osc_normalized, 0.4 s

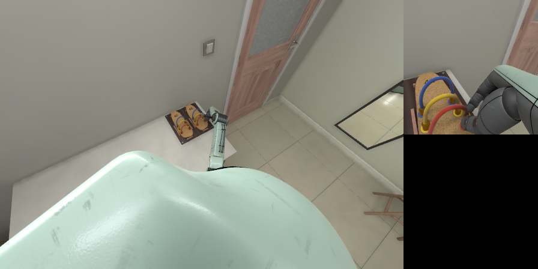R 558 442 895, -17 42 -89, 91 42 3, 0, tips 19 42 148, 21 70 150, 8 54 76, -14 51 68. Base. Head 43 60. Camera 79 45 1721, 37 34 -87, 68 -74 0

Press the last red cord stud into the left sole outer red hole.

[-0.004, 0.002, -0.018, 0.037, 0.058, -0.040, 1.00, 0.000, 0.000, 0.000, 0.000, 0.000, 0.000, 0.000, 0.000, 0.000, 0.000, 0.000, 0.000, 0.000, 0.000, 0.000, 0.000, 0.000]
